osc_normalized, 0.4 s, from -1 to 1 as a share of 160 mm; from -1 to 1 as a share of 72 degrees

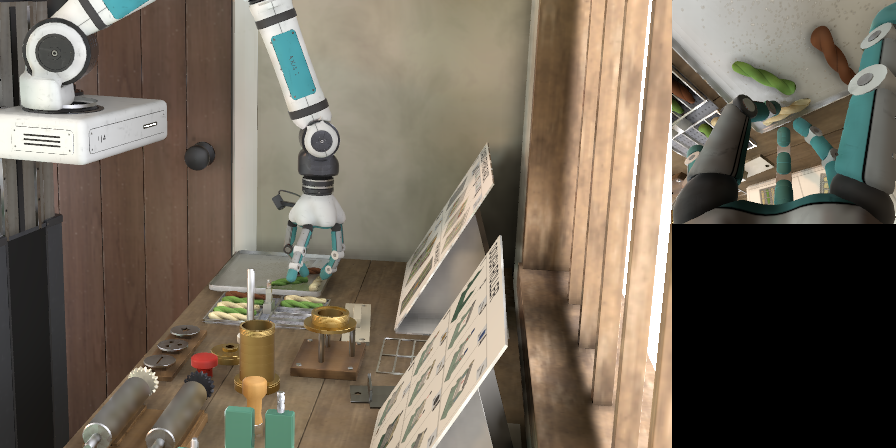R 498 160 857, 0 -3 -100, 97 25 0, 25, tips 0 -20 147, 111 -36 131, 12 16 146, -12 17 147, -113 -37 129. Base. Camera 1112 -1691 1423, -29 93 -24, 95 30 2

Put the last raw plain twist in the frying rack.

[-0.076, -0.017, -0.042, 0.000, 0.000, 0.000, 0.69, 0.000, 0.000, 0.000, 0.000, 0.000, 0.000, 0.000, 0.000, 0.000, 0.000, 0.000, 0.000, 0.000, 0.000, 0.000, 0.000, 0.000, 0.000]
